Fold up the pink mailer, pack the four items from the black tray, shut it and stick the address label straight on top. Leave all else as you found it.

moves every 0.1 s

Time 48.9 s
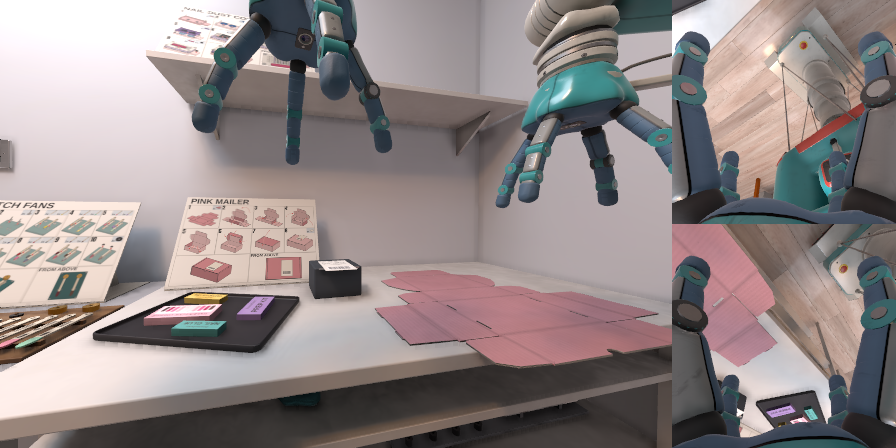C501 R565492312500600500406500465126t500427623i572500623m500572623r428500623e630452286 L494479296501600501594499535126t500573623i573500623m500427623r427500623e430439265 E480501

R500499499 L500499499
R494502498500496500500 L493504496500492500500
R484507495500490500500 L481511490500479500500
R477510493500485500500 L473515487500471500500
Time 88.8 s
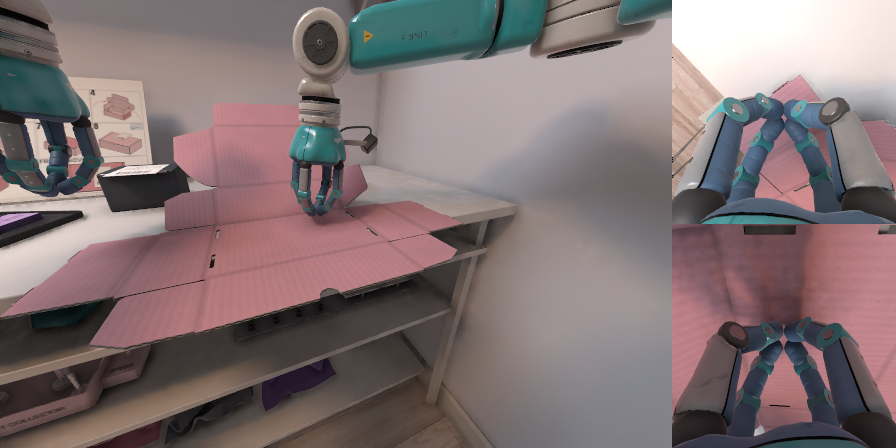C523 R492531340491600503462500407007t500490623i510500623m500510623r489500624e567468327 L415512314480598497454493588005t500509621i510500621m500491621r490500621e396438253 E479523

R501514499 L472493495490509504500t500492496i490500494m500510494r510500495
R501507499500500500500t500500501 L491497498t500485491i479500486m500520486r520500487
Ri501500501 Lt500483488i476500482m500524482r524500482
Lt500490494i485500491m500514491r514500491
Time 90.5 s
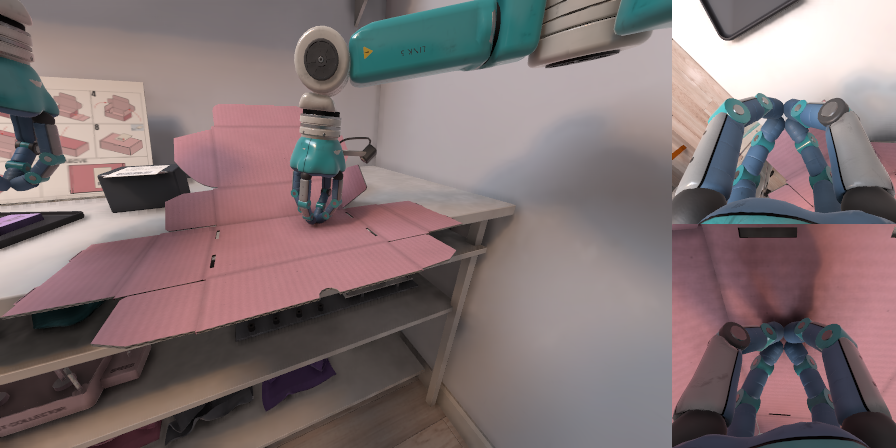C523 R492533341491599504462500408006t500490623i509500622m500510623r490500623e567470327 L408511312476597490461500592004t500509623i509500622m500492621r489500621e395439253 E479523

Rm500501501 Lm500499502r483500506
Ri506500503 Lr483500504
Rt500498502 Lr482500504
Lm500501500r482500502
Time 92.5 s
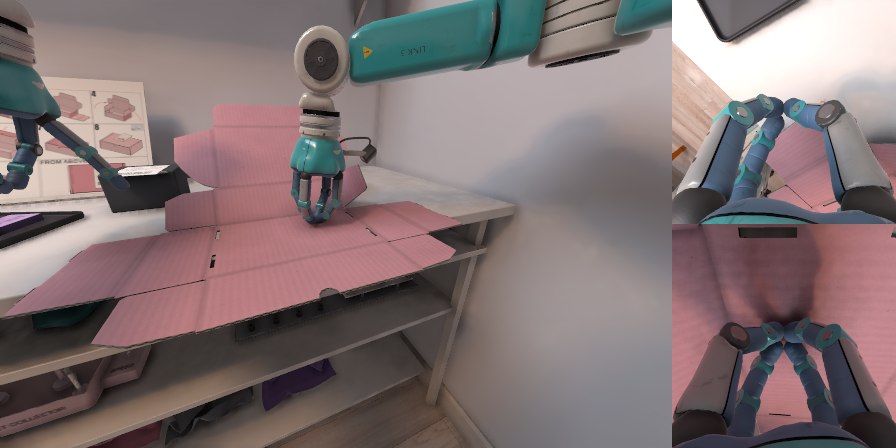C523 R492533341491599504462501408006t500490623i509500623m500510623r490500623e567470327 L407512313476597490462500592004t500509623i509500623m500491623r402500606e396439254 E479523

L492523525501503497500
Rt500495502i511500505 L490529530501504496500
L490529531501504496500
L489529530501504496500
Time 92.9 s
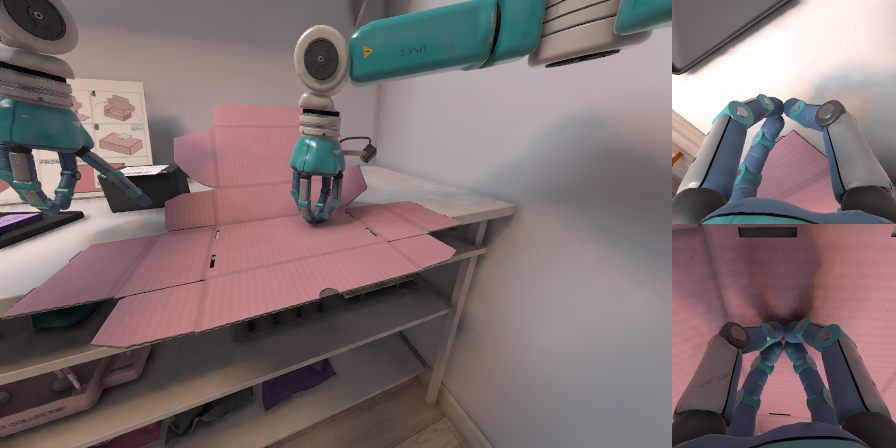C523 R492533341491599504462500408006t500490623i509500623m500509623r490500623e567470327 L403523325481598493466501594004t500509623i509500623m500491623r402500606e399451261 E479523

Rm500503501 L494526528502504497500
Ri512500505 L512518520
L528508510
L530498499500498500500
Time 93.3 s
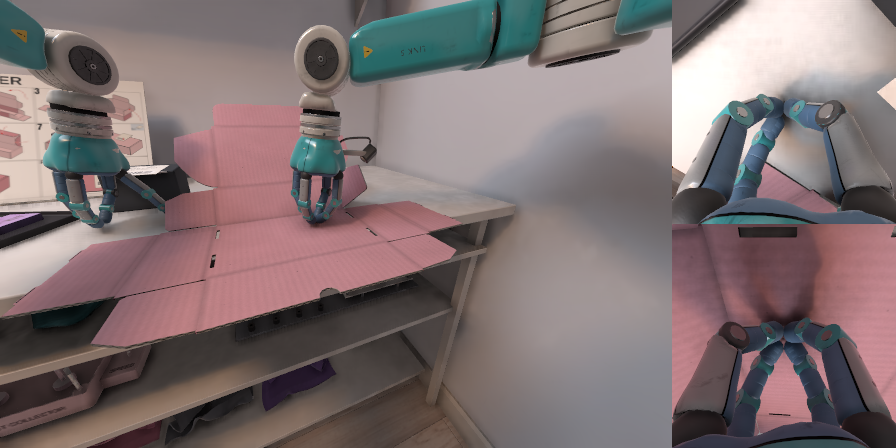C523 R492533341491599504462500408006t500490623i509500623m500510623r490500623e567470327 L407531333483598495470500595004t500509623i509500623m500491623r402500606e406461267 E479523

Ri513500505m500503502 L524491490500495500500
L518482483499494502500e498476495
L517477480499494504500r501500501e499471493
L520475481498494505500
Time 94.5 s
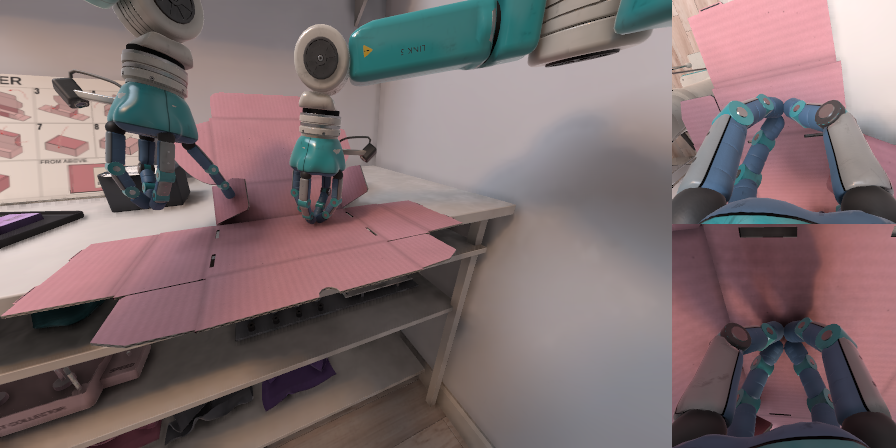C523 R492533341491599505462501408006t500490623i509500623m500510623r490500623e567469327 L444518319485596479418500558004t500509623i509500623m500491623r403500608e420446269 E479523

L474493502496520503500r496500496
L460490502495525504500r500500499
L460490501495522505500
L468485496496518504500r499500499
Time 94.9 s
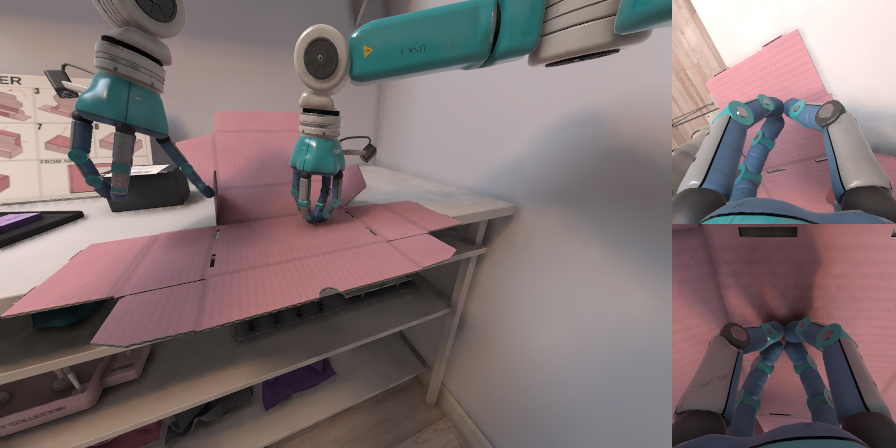C523 R492533341491599504462501408006t500490623i509500623m500510623r490500623e567469327 L430515319473594479439500579004t500509623i509500623m500491623r403500607e416445267 E479523

Rt500495502 L477477490498514503500r496500496
Ri515500506 L487470483499510502500r496500496
Rm500504501 L494469481500507501500r499500499
L498480488500504500500
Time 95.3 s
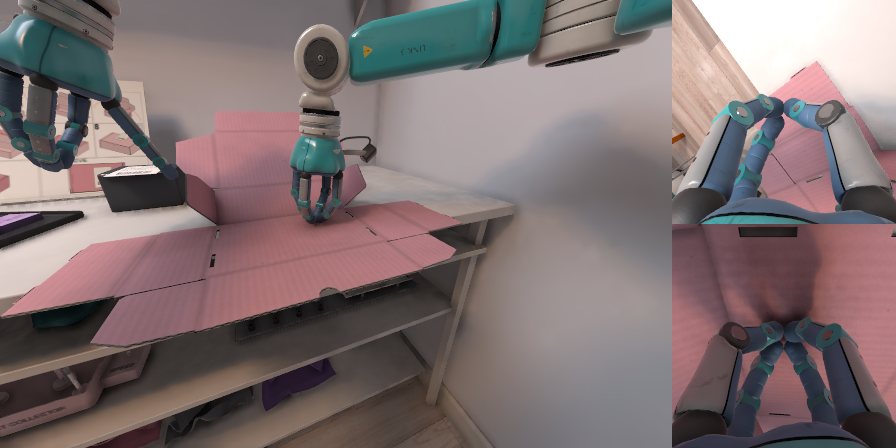C523 R492533341491599504462500408006t500490623i509500623m500510623r490500623e567469327 L424505313467593482452500588004t500509623i509500623m500491623r400500605e409435260 E479523

Ri516500506 L499493496
hold
hold
Rm500503502
Le503497501
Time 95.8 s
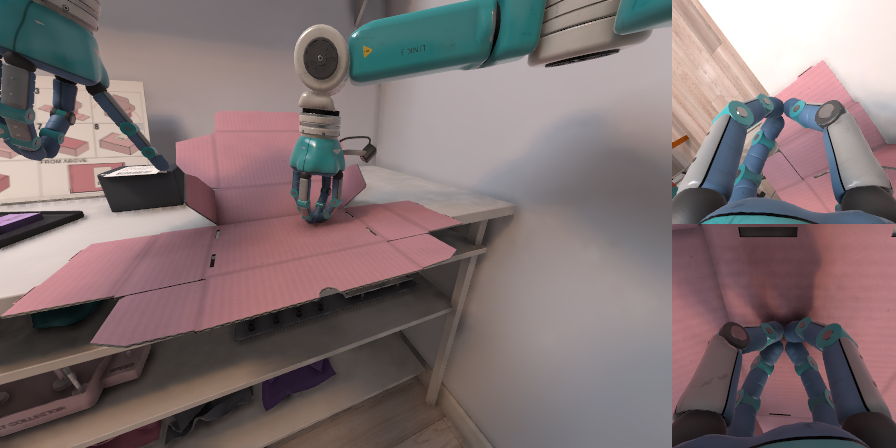C523 R492533341491599504462501408007t500490623i509500623m500511623r490500623e567469327 L423502311466593483454500589004t500509623i509500623m500491623r400500605e408434259 E479523

R501511499e499503499 L500501501e503495501
Rt500495502e499501499 Le502495502
Ri517500506e499500498 Le501495503
Rm500502501e498499498 Le501493503
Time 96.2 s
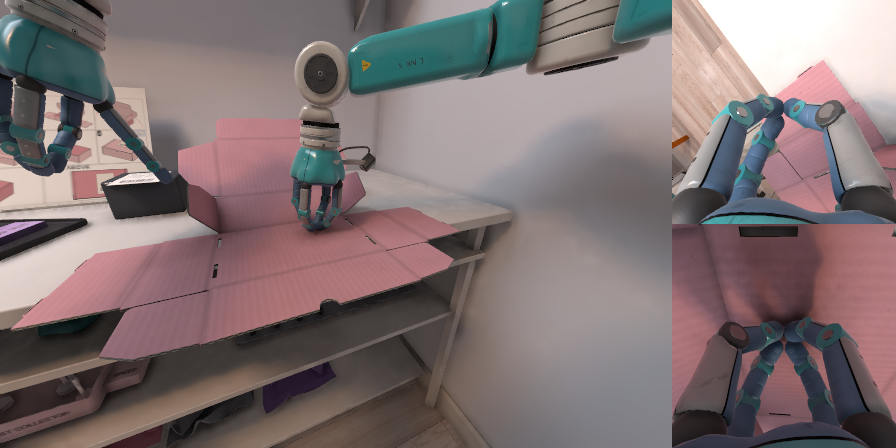C523 R492536341491599504462500408008t500490623i510500623m500511623r490500623e566471327 L423506311466593483454500589004t500509623i509500623m500491623r400500605e409435260 E479523

Re498497497 L500500500e501492503
Re497497497 Le501492503
Re497497497 Le502491503
R502511498e497497497 Le502492503
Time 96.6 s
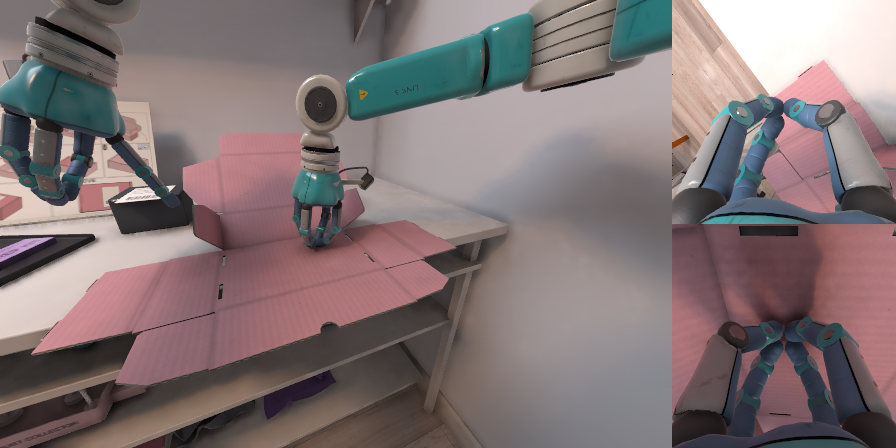C523 R492546341491599504462500408008t500489623i510500623m500511623r490500623e565477326 L423515312466593483454500589004t500509623i509500623m500491623r400500605e410441261 E479523

Re497498497 Le501492503
Re497498496 L500499500e502492503
Ri517500506e497498496 Le502492503
Rt500496502i517500507m500501502e496498496 Le502492503
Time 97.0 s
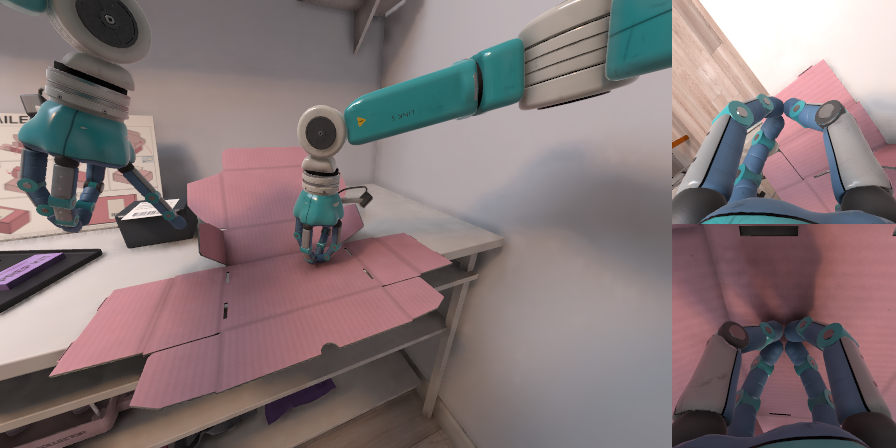C523 R492554341491599504462501407008t500489623i510500623m500511623r490500623e564481325 L423524312467593483454500589004t500509623i509500623m500491623r400500605e411445262 E479523

R502510498e497499497 L500499500e501494503
Re498502497 Le501496502
Rt500497502
hold
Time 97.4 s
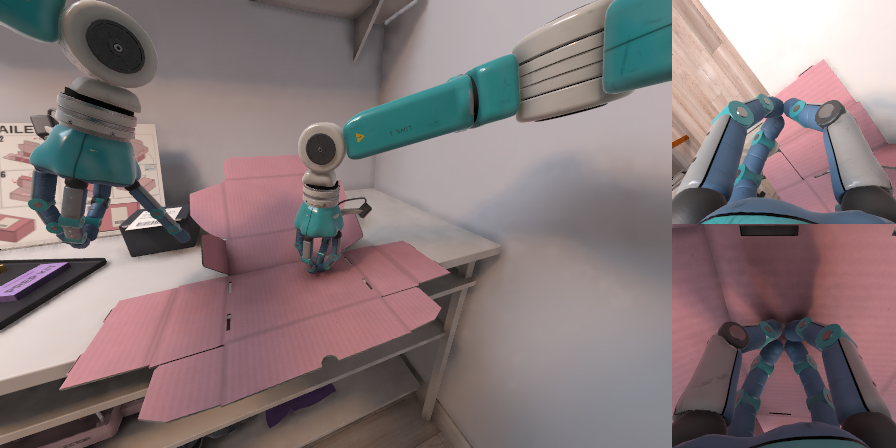C523 R492558341491599504462500407008t500489624i510500623m500510624r490500623e563483324 L423528312466593483454500589004t500509623i509500623m500491623r400500605e411447263 E479523

Rt500498501m500501500
L500498501
R502510498t500499501
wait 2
R501510499t500499500m500499499 B499500500
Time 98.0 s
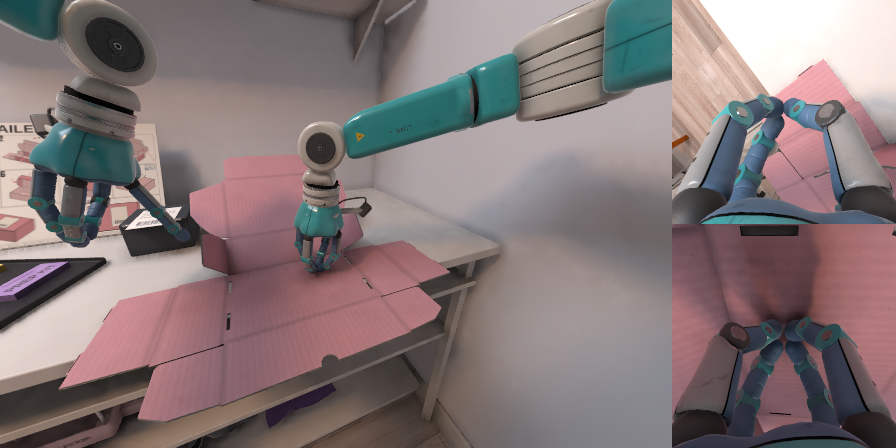C523 R492558341491599504462501408008t500489624i510500624m500511624r490500623e563483324 L423528312467593483454500589004t500509623i509500623m500491623r400500605e411447263 E479523

R500510502 B496500500
R498510504i517500506 B494500499
R498510506t500500501 B492500499
R497510508t500501500 L500499501 B489500498
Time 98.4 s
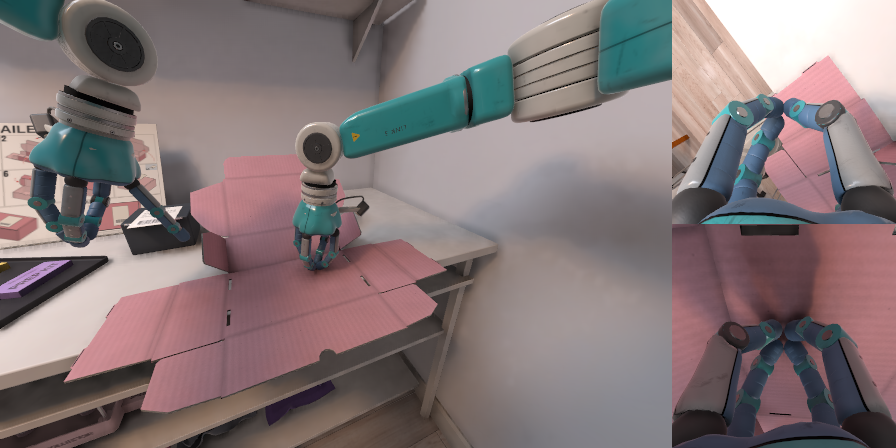C523 R491558344491600504462501408007t500489624i510500623m500510623r490500623e562484324 L423528312466593483454500589004t500509623i509500623m500491623r400500605e411447263 E479523

R496510510 L501499501 B487500498
R496510510 B486500497
R496510511 L501500501 B486500497
R496510512t500501499 L501500501 B485500497
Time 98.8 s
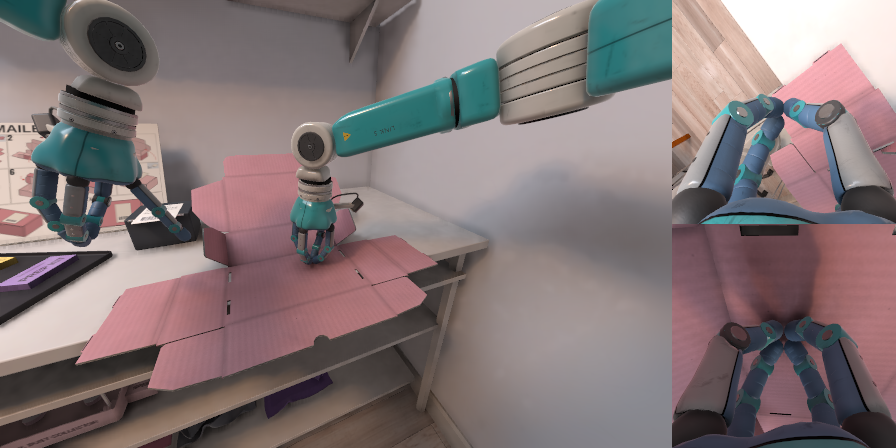C523 R488558349491599504462501407007t500489624i510500623m500510623r490500623e558484323 L424528312467593483454500589004t500509623i509500623m500491623r400500605e411447263 E479523

R495510512 L501499501 B484500497
R495510512 B485500497
R495510511i517500506 L500499500 B486500498
R495509510i518500506 B486500498
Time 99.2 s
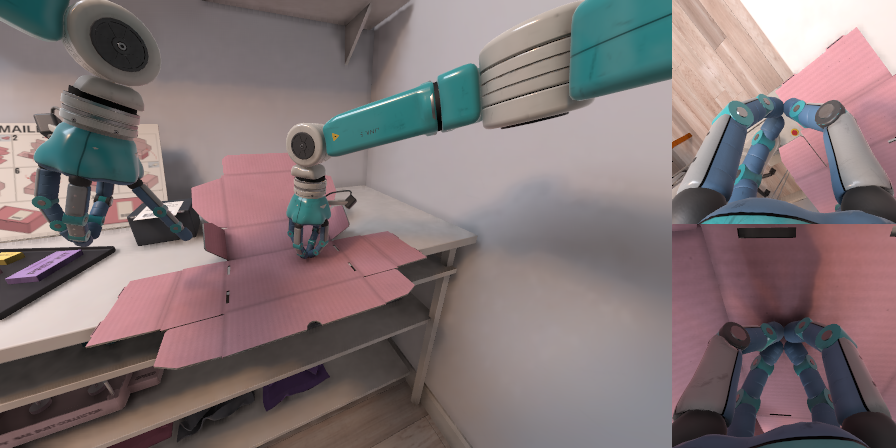C523 R486558354491599504462500407006t500490623i509500623m500510623r490500623e552486321 L424527312466593483454500589004t500509623i509500623m500491623r400500605e412447263 E479523

R496509508499499500500 L499499500 B488500498
R497509506 B490500499
R498509504m500501501 B492499499
R499509501t500499501i519500507 B495499499
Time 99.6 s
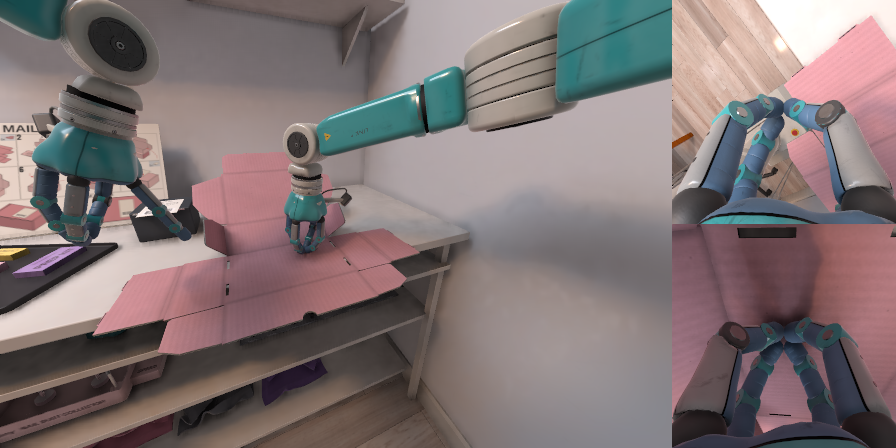C523 R483558359491599504463501407006t500490623i509500622m500509623r490500623e548487321 L424527312466593483454500589004t500509623i509500623m500491623r400500605e411447263 E479523

R499509499 L499500500 B497499499
hold
hold
R501510496 L500499500
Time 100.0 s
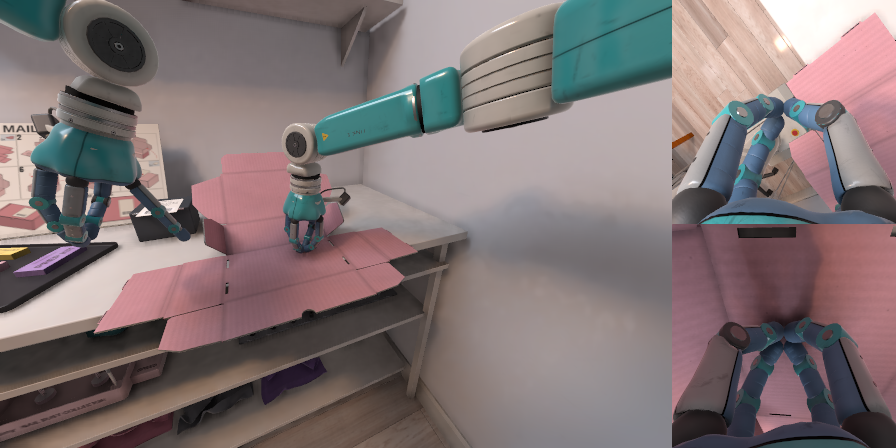C523 R483558360491599505463501407005t500490623i509500622m500509623r490500623e547487320 L424528312467593483454500589004t500509623i509500623m500491623r400500605e411447263 E479523

R501510496499499500500i520500507
Rm500502501
L500499500
hold
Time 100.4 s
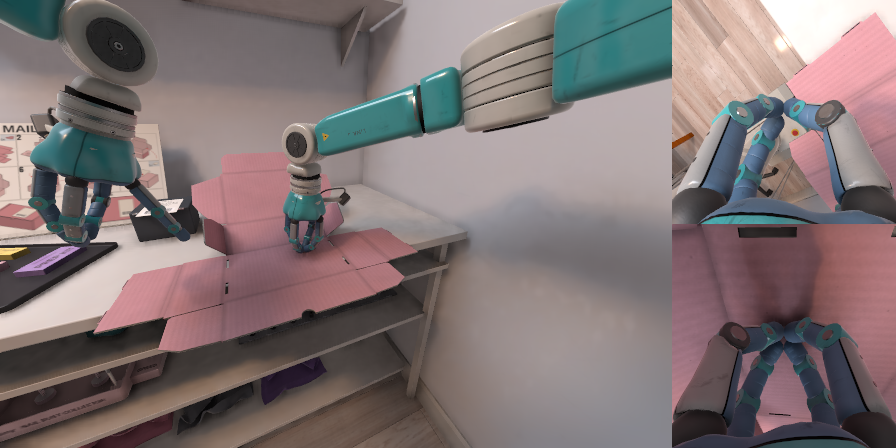C523 R483558360490599505463501407005t500490623i509500622m500509623r490500623e547487320 L424528312467593483454500589004t500509623i509500623m500491623r400500605e411447263 E479523

hold
B500500500
R500512496t500498501i521500507
hold
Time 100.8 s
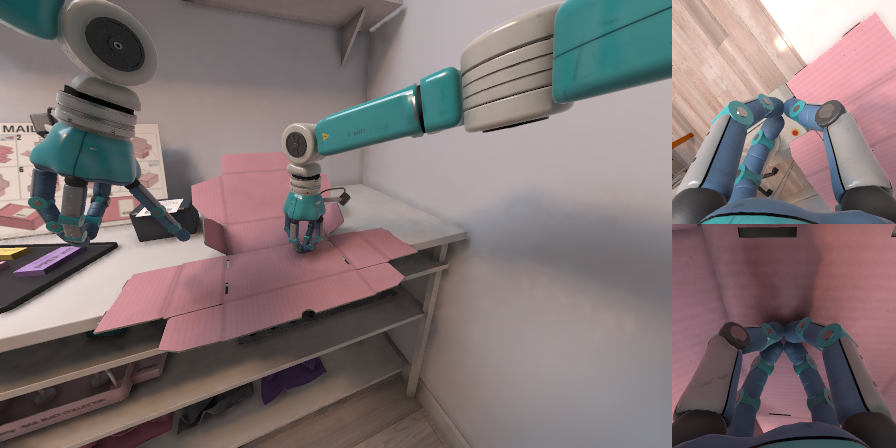C523 R483558360490599505463501407005t500490623i509500622m500509623r490500623e547487320 L424527312466593483454500589004t500509623i509500623m500491623r400500605e411447263 E479523

R501513496m500503501
hold
Ri522500508m500503502
hold
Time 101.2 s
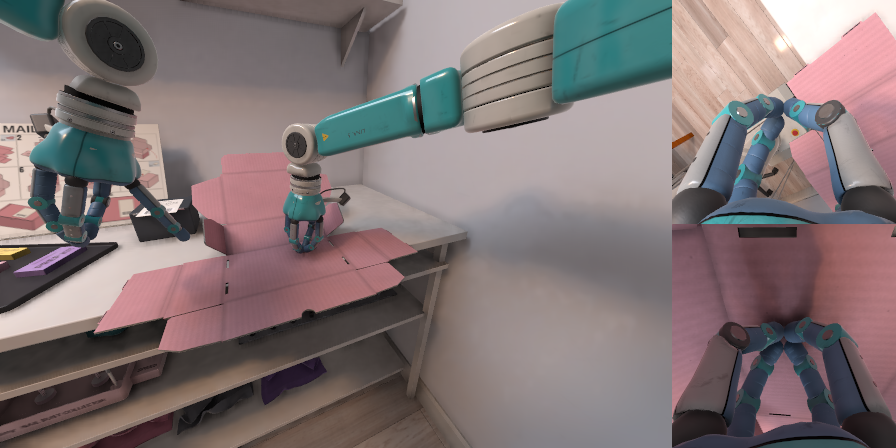C523 R483558360490599505463501407006t500490623i509500622m500510623r490500623e547487320 L424527312466593483454500589004t500509623i509500623m500491623r400500605e411447263 E479523

Rt500498502
hold
L503502497501498499500
L515510485504492496500
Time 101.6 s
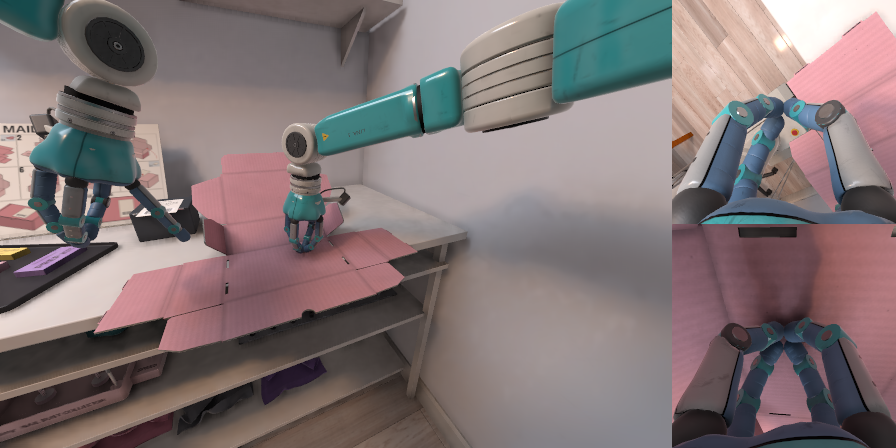C523 R483558360490599505463501407005t500491623i509500623m500509623r490500623e547487320 L424528311467593483453499588004t500509623i509500623m500491623r400500605e411447263 E479523

Rt500497501i523500507m500504501 L527517472507485492500
L533521466509482490500
L534521465509481490500
L534521466509481490500
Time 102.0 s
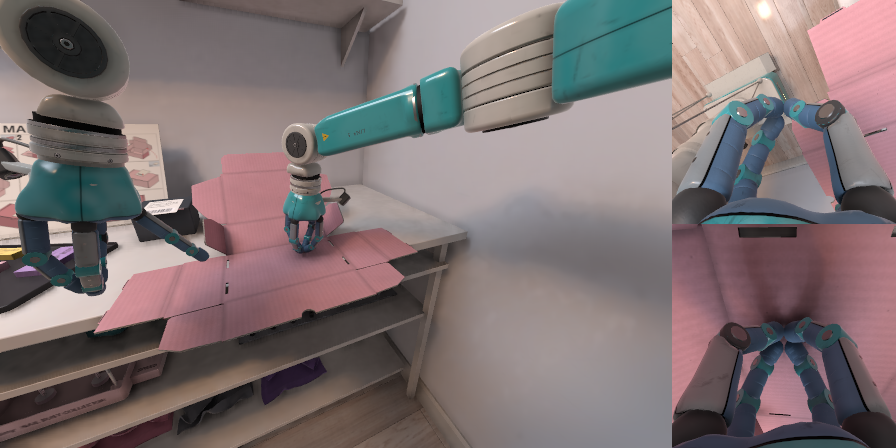C523 R483558360490599505463501407006t500490623i509500623m500510623r490500623e547487321 L438537298483598489433496574004t500509623i509500623m500491623r400500605e406445260 E479523

Ri524500508m500503502 L533522466509481491500
L533522466509481491500
L534523467509482490500
L532528473509484491500
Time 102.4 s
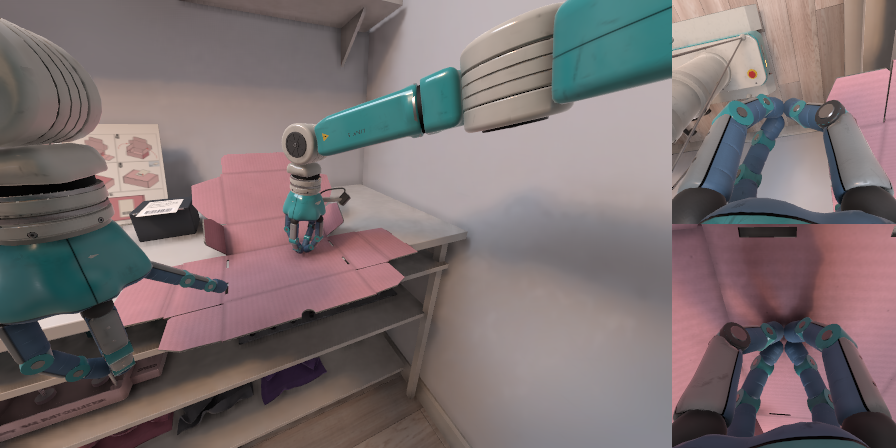C523 R483558360490599505463501407006t500490623i509500623m500510623r490500623e547487320 L453547284498600501415498553004t500509623i509500623m500491623r400500605e406445260 E479523

L529533481508486493500
L526540489507489495500e511538516
Ri525500508 L521546495506492496500e498560512
L511550499e487574503
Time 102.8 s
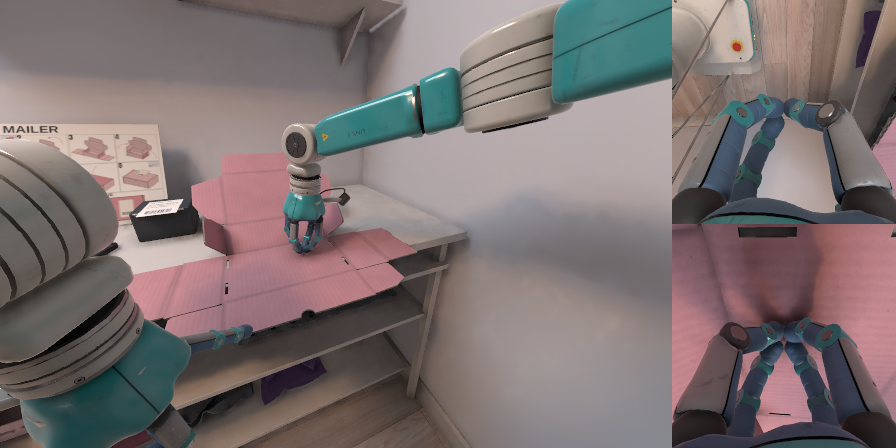C523 R483558360490599505463501407006t500490623i509500623m500510623r490500623e547487320 L464564278505599511408500539004t500509623i509500623m500491623r400500605e410461266 E479523

L503547504e484570495
Rt500497501 L496530511501499500500e486545492
L493513517
L491504520
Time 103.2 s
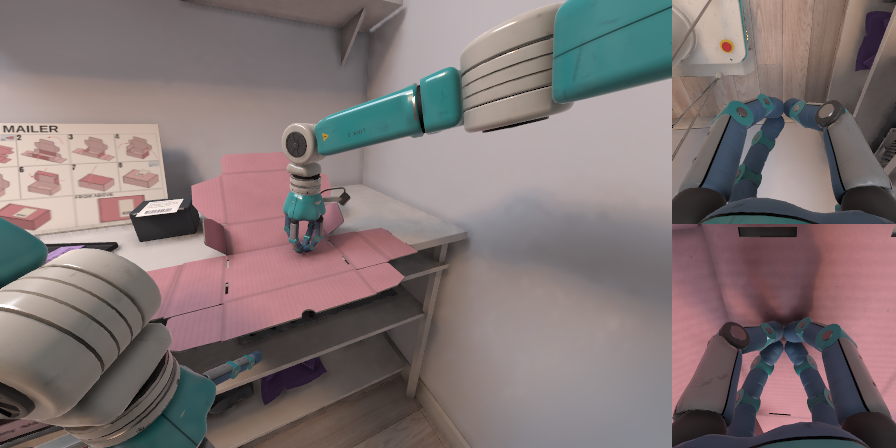C523 R483558360490599505463501407007t500490623i509500623m500510623r490500623e547487320 L464578282505599513407500537004t500509623i509500623m500491623r400500605e405480264 E479523

Ri526500507 L493503518
L496502511
L499500504
Ri526500508
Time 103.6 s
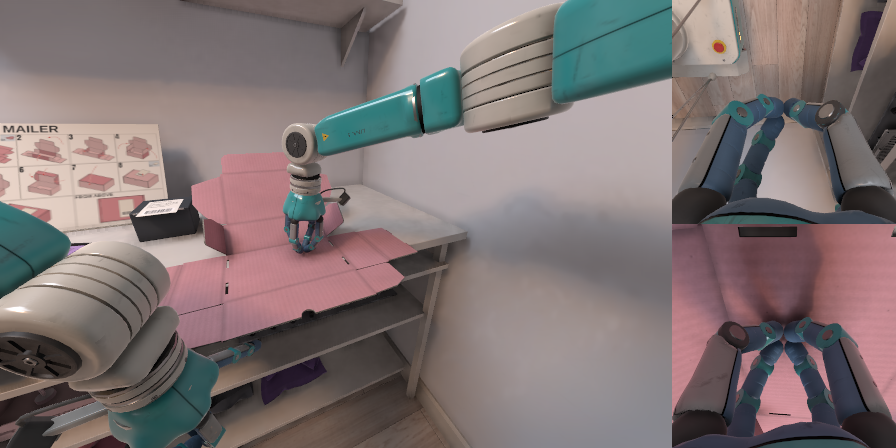C523 R483558360490599505463501407007t500490623i510500623m500510623r490500623e547487320 L462579287505599513407500537004t500509623i509500623m500491623r400500605e405481264 E479523

hold
L500496500
Ri527500508 L500484499
Rt500498501 L500471499
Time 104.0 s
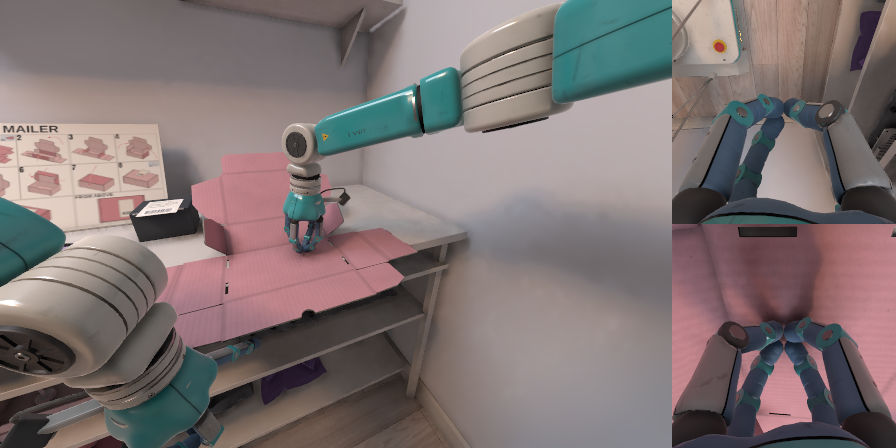C523 R483558360490599505463501407007t500489623i509500623m500510623r490500623e547487320 L462576287505599513407500537004t500509623i509500623m500491623r400500605e404479264 E479523

L500465501e495471499
Rt500499501 L498464505e495470498
L496465512499500500500e495471497
L493468518498500500500r497500497
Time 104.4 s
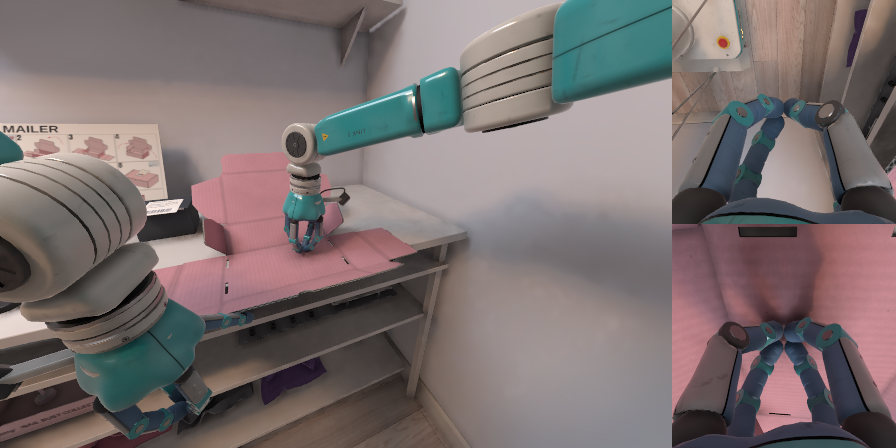C523 R483558360490599505463501407007t500490623i510500623m500510623r490500623e547487321 L461562288505599512407500537004t500509623i509500623m500491623r404500609e402467263 E479523

L491472524497500501500
Rt500499501i528500508 L489477529495500502500r497500497
L487482533492499504500r497500497
R501514496 L485488536489499506500r497500497
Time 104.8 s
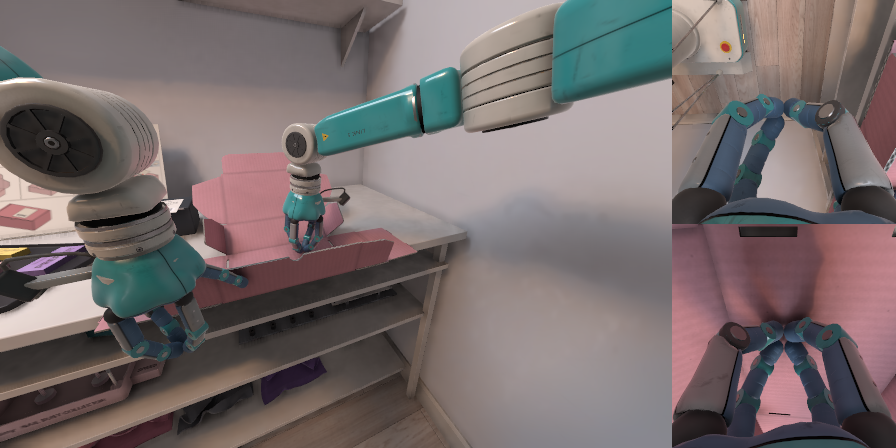C523 R482558360490599505463501407007t500490623i509500623m500510623r490500623e547487321 L457552298501600504407500538004t500509623i509500623m500491623r409500613e403462263 E479523

L486495536484499507500r497500497
L487500533480498508500
L494500513487496505500r496500496
L499497488500494501500r493500494
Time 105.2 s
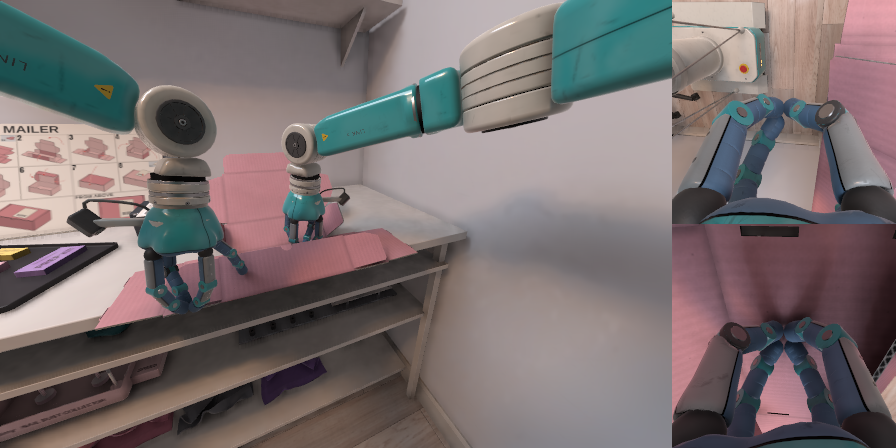C523 R482558360490599505463501407007t500490623i510500623m500510623r490500623e546487321 L453550308494598483407500538004t500509623i509500623m500491623r411500613e413467268 E479523

Rm500503501 L500499473504491499500
L502497467504488499500r495500496
L502499467500486500500r496500496
L500502468496484501500r496500496
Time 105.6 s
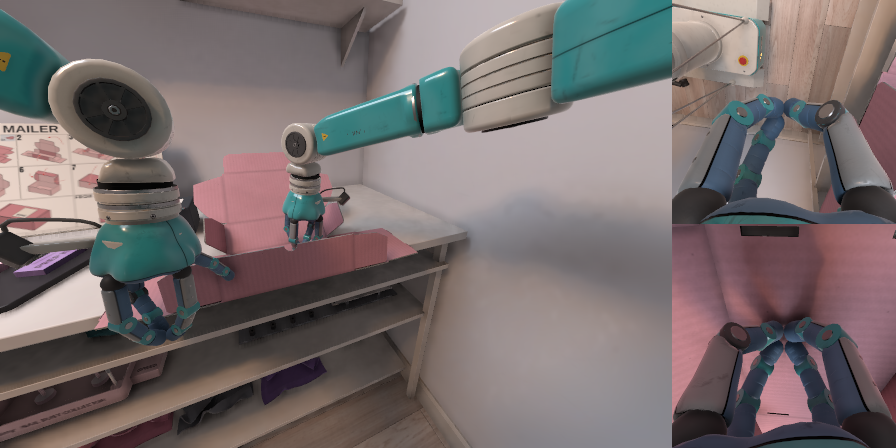C523 R482558360490599505463501407007t500490623i510500623m500510623r490500623e546487320 L454549295497599488403500523004t500509623i509500623m500491623r403500607e405460264 E479523

L494503470491481501500r496500496
Ri529500508 L487501473487478501500r497500498
Rm500502501 L487500482489483501500r499500499
hold
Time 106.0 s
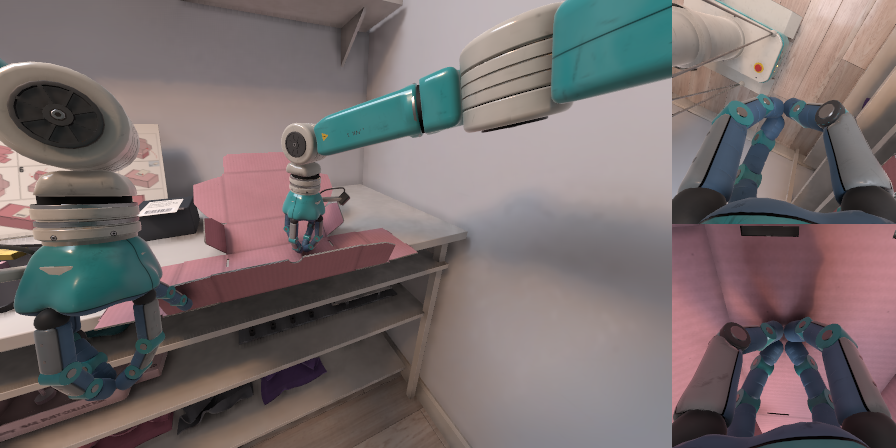C523 R483558360490599505463501407007t500490623i510500623m500511623r490500623e547487320 L450549283501596474400500496004t500509623i509500623m500491623r400500605e400461261 E479523

hold
Rt500499500 L500500501500500500500
hold
Rm500501501
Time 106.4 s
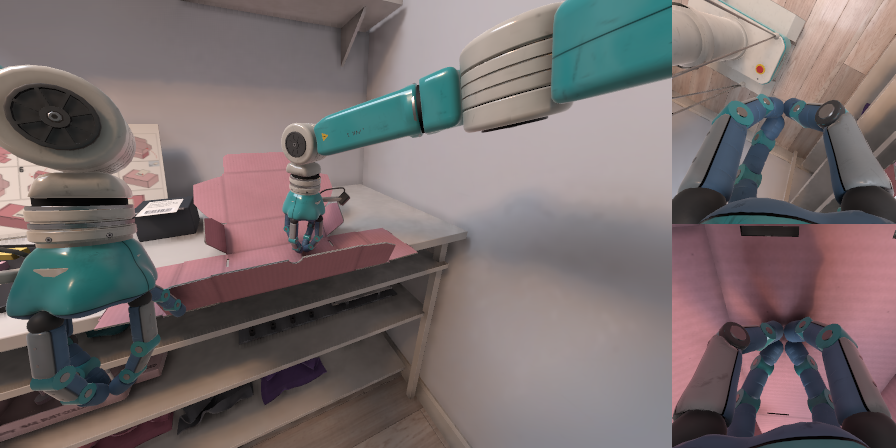C523 R482558360490599505463501407007t500490623i510500623m500510623r490500623e547487320 L450550283501596473400500494004t500509623i509500623m500491623r402500607e400461261 E479523

L494496507498504500500
L486493516495510500500
L480491523495516500500
Ri530500508 L478491526498521499500
